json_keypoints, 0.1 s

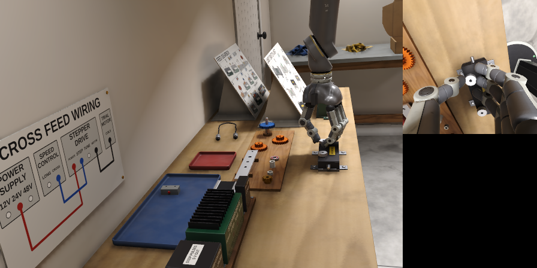R 507 -161 57, 0 -1 -100, -100 -6 0, 21, tips 0 -21 175, 30 18 177, 0 23 178, -30 17 177. Base. Camera -36 990 520, 64 -70 -32, -76 -64 -11
{"arm": {"points": [506.9, -160.4, 176.9, 527.3, -159.9, 57.0, 486.8, -162.4, 56.9], "thumb": [0.0, -20.9, 174.7], "index": [30.3, 17.6, 176.5], "middle": [0.0, 22.9, 177.9], "ring": [-30.3, 17.4, 176.7]}, "base": [0.0, 0.0, 0.000]}

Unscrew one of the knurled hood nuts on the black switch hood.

{"arm": {"points": [506.3, -161.1, 176.9, 516.9, -154.8, 56.9, 494.6, -167.9, 57.0], "thumb": [0.0, -12.3, 172.0], "index": [30.3, 16.9, 176.6], "middle": [0.0, 15.1, 175.9], "ring": [-30.3, 15.8, 176.7]}}
